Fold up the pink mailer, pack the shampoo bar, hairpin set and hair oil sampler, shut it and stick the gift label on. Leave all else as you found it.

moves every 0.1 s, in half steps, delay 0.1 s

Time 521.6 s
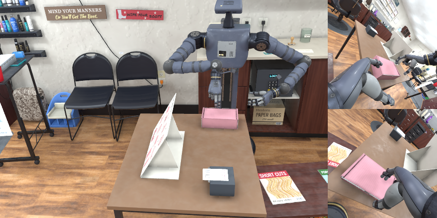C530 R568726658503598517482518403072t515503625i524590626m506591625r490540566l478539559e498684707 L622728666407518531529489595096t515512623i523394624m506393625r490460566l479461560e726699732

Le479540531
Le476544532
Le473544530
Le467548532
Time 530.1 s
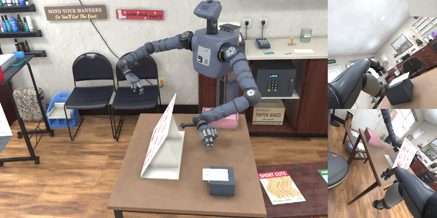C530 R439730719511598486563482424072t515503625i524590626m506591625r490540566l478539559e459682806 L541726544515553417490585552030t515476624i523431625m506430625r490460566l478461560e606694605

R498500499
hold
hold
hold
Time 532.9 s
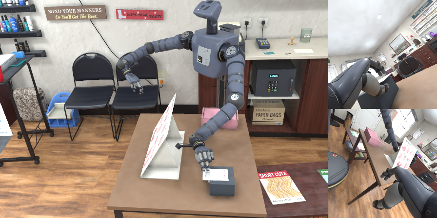C530 R439730719511598486563482424072t515503625i524590626m506591625r490540566l478539559e459682806 L532740517514553416491585552027t515474624i523432625m506432625r490460566l478461560e585701609

Lt500496500i500503500m500505500
Lt500496500i500503500m500505500
Li500503500m500505500
Lt500497500i500503500m500505500
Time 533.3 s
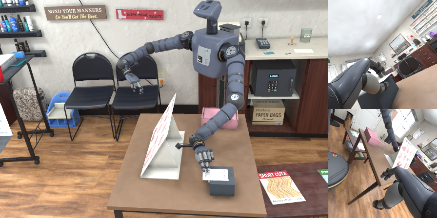C530 R439730719511598486563482424072t515503625i524590626m506591625r490540566l478539559e459682806 L532740517514553416491585552017t515469624i523436625m506439625r490460566l478461560e585701609

Lt500496500i500503500m500505500
Li500504500m500505499
Lt500496500m500506499
Lt500496500i500504500m500505500
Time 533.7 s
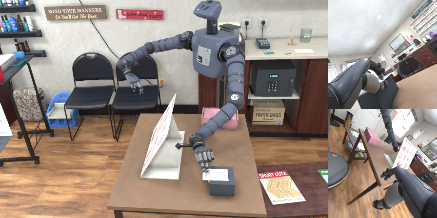C530 R439730719511598486563482424072t515503625i524590626m506591625r490540566l478539559e459682806 L532740517514553416491585552008t515465624i523440625m506445625r490460566l478461560e585701609

Lt500496500i500504500m500499500
Lt500501500i500504500m500499500
Li500504500
Li500504500
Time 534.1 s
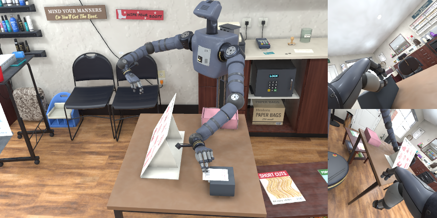C530 R439730719511598486563482424072t515503625i524590626m506591625r490540566l478539559e459682806 L532739517514553416491585552004t515463624i523444625m507445625r490460566l478461560e585701609

Li500504500
Lt500497499i500500499m500502499
Lt501492498i499501499m499504498r500500498l501500499
Lt501488496i499503498m499506497r500500497l501500497
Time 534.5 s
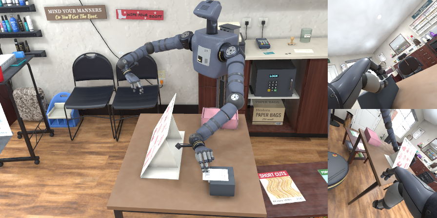C530 R439730719511598486563482424072t515503625i524590626m506591625r490540566l478539559e459682806 L532739517514553416491585552003t515463624i524447625m507445625r490460566l478461560e585701609

Li499504499
Lr500500497l501500497
Lt501493498m500506497r500500497l501500498
Li499504498l501500498
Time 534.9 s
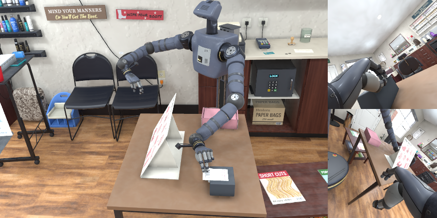C530 R438730719511598486563482424072t515503625i524590626m506591625r490540566l478539559e459682806 L532739517514553416491585552000t515460623i523447625m506446625r490460562l479461556e585701609

Lr500500497l500500498
Ll500500498
Lr500499497l500500498
Ll500499498
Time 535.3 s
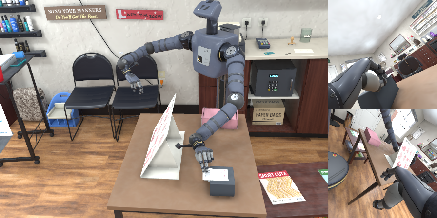C530 R439730719511598486563482424072t515503625i524590626m506591625r490540566l478539559e459682806 L532739517514553416491585552000t515459623i523447624m507446625r491460559l479461553e585701609

Lm499506497
Lr499499498l500499499
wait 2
Lr500498499l500499499
L500500500
L500492500
L500480500
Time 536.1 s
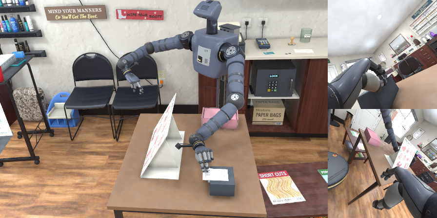C530 R438730719511598486563482424072t515503625i524590626m506591625r490540566l478539559e459682806 L532739517514553416491585552000t515459623i523447624m506446625r490457556l478458551e586701609

L497466501e514480487
L494460501e514476487
L496472502
hold
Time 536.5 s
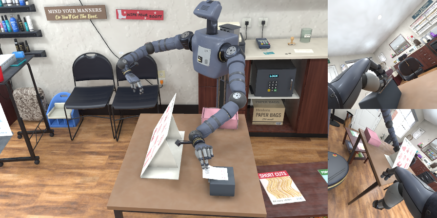C530 R439730719511598486563482424072t515503625i524590626m506591625r490540566l478539559e459682806 L532733517514553416491585552000t515459623i523448624m506448624r490457556l478458551e588697607

L501498498
hold
hold
hold
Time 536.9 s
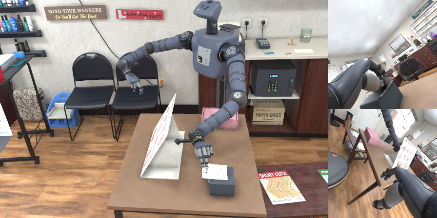C530 R439730719511598486563482424072t515503625i524590626m506591625r490540566l478539559e459682806 L532732516514553416491585552000t515459623i523448624m506448624r490457556l478458551e588697607

hold
L501500503
hold
Lt500493498m500503499
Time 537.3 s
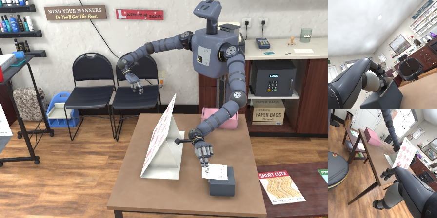C530 R438730719511598486563482424072t515503625i524590626m506591625r490540566l478539559e459682806 L532732517514553416491585552000t515459623i523448624m506448624r490457556l478458551e588697607

L500498500
hold
Rt505503500i500503499
Rt532521499i501515497m500510500r500499505l501500501
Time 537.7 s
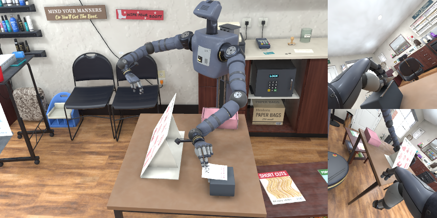C530 R438730719511598486563482424072t515503625i524590626m506591625r490540566l478539559e459682806 L532732517514553416491585552000t515459623i523448624m506447625r490457556l478458551e588697607

Rt553546487i502535487m500532497r498509535l500500516
Rt550568468i502540481m499545490r494551554l493522541
Rt518576455i502534478m498544482r492596530l483564537
Rt489560460i501519484m498531480r495589501l481578511
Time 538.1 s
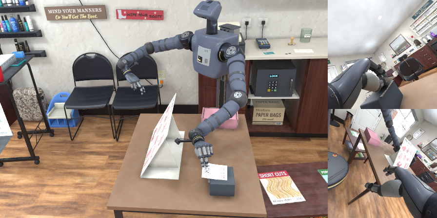C530 R439730719511598486563482424057t574557605i526629611m506629620r486566616l477548591e459682806 L532732517514553416491585552000t515459623i523448624m506447625r490457556l478458551e588697607

Rt480533478i500510490r499551482l485557489
Rt491510494m500507493l496522487
Rt493503499m500503497r499509491l501508492
R511500491500496500500t496502500i500501499r499507493l501505494 L506484516
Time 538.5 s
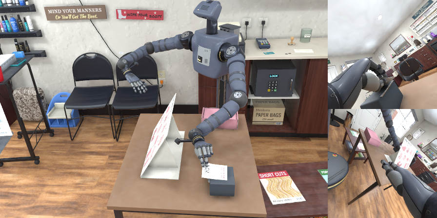C530 R439730719511598486563482424030t560602575i526643597m504652603r483639604l459617591e459682806 L532732517514553416491585552000t515459623i523448624m506447625r490457556l478458551e588697607

R530502474500492500500t496502500l500505495 L517454543500502500500
R543504462500488500500t495502500 L527440567500506500500
R548504458500486500500t498501500 L534446582500512500500
R548504458500486500500t499500500 L532464590500520500500
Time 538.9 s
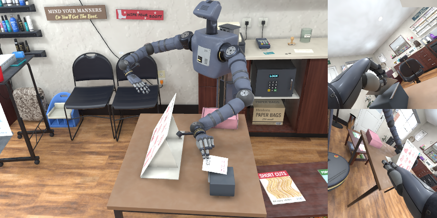C530 R445731712512598487568482429029t554604575i526644597m504654602r482645597l460623585e458684801 L535722528511553416493585552000t515459623i523448624m506447625r490457556l478458551e604692604

R546504459500488500500t502499500 L532482595500528500500
R544502457500488500500e491504467 L532496598500532500500
R546502459500486500500 L532502598500534500500
R547504457500486500500 L532504595500536500500
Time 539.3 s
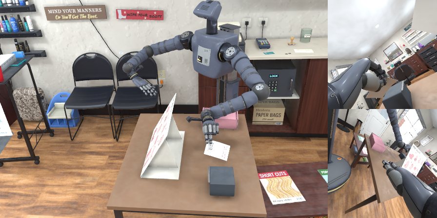C530 R455731703513598489575482436030t556604574i526644597m504654602r482645597l460623585e456686793 L542719549493553415504585553000t515459623i523448624m506447625r490457556l478458551e623683605

R547504457500488500500 L532504595500538500500
R546504459500488500500 L531506596500536500500
R546504459499486502500 L531506596500536500500
R546504459498486499500e496506456 L531506596500536500500
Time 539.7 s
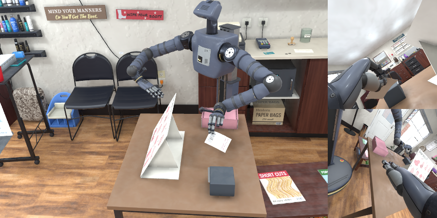C530 R466733694514599490581483444030t556604574i526644597m504654602r482645597l460623585e455689784 L548720570471553420518585550000t515459623i523448624m506447625r490457556l478458551e636673609

R546504459498486499500 L530506594500536500500
R546504459500488500500 L530506594500538500500
R546504459500488500500 L530506594501538498500
R546502459500486500500 L530504594501538498500
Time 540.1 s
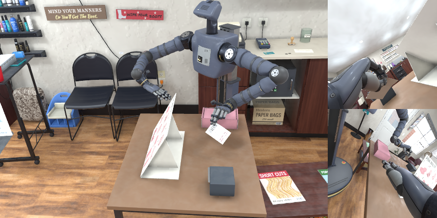C530 R476734685515598492586483452030t556604574i526644597m504654602r482645597l460623585e455690773 L554720591450553431531585542000t515459623i523448624m506447625r490457556l478458551e642663612

R546502459500486500500 L530504594502536501500
R547504457500488500500 L529506595502536501500
R547504457500488500500e507502447 L529506595500538500500
R546504459500486500500e509498445 L530506594500538500500
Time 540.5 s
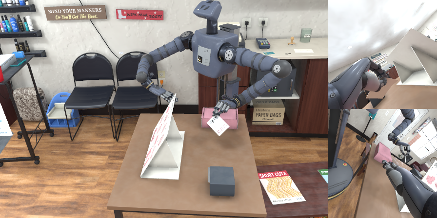C530 R486734675516598494591483461030t556604574i526644597m504654602r482645597l460623585e457692761 L559721612434553447541585533000t515459623i523448624m506447625r490457556l478458551e644657613

R546504459497486501500 L529506593500538500500
R546504459497486501500 L529506593500538500500
R546504459500488500500 L527506594502538501500
R546504459500488500500 L527506594502538501500
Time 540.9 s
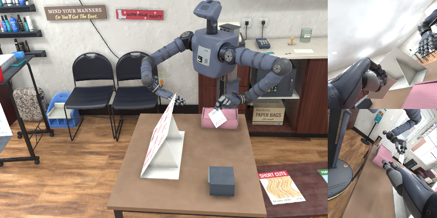C530 R497735666517598495594483471030t556604574i526644597m504654602r482645597l460623585e460693748 L565722633422553467549585520000t515459623i523448624m506447625r490457556l478458551e644656613

R546504459500486500500 L527506594500538500500
R543502462500488500500 L526506586500534500500t499493497m500504498
R536502469500492500500e518494456 L522506571500530500500
R521502480500494500500 L516504547501522498500
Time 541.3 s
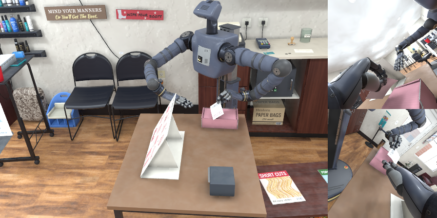C530 R506736657517598497596483480030t556604574i526644597m504654602r482645597l460623585e465693737 L571723653416553487552585508000t515459623i523448624m506447625r490457556l478458551e644658613

R507500493 L507502522
hold
R499500502
hold
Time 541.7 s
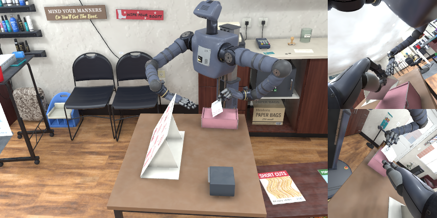C530 R508736656517598497597483482030t556604574i526644597m504654602r482645597l460623585e466692735 L572723657416553493553585504000t515459623i523448624m506448624r490457556l478458551e644658613

L497494501
L494482501
L486480500
L476490500
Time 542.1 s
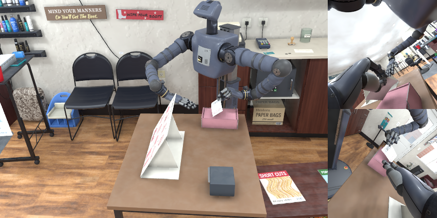C530 R508736655517598497597483482030t556604574i526644597m504654602r482645597l460623585e466693735 L571721657416553493553585504000t515459623i523448624m506448624r490457556l478458551e644656613

L477504499
L488514499
L503524499
L516532501
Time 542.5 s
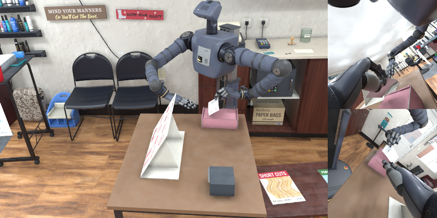C530 R508736656517598497597482482030t556604574i526644597m504654602r482645597l460623585e466693735 L567722657416553493553585504000t515459623i523448624m506448624r490457556l478458551e644660613

L522534500
L520536499
L514528500
hold
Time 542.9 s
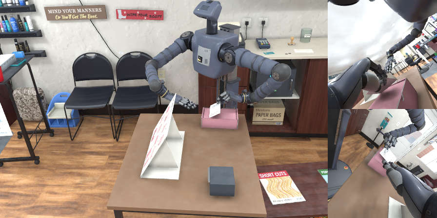C530 R508736656517598497597482482030t556604574i526644597m504654602r482645597l460623585e466693735 L571730657416553493553585504000t515459623i523448624m506448624r490457556l478458551e644666613

L502502501
hold
hold
R532508493 L508506498
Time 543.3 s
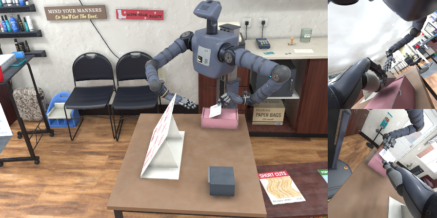C530 R508736656517598497597482482030t556604574i526644597m504654602r482645597l460623585e466693735 L572731657416553493553585504000t515459623i523448624m506448624r490457556l478458551e644666613

R563518485 L516512499
R566518485 L518518498
R550512491 L516520499
R527506497 L507512500
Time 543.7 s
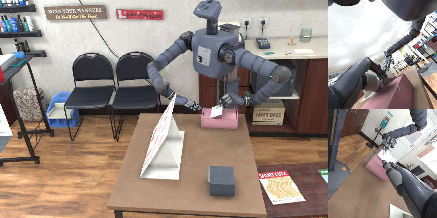C530 R520739653517599497597483482030t556604574i526644597m504654602r482645597l460623585e470696731 L575734657416553493553585504000t515459623i523448624m506448624r490457556l478458551e644668613

hold
hold
hold
R529508496500498500500 L497500501500498500500
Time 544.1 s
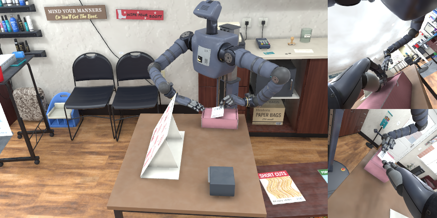C530 R522740653517598497597483482030t556604574i526644597m504654602r482645597l460623585e470696731 L575735657416553493553585504000t515459623i523448624m506448624r490457556l478458551e644668613

R556516490 L492500502500494500500
R557516491 L491500503
R543510493e513502485 L493500503500496500500
R524506497 L496500502
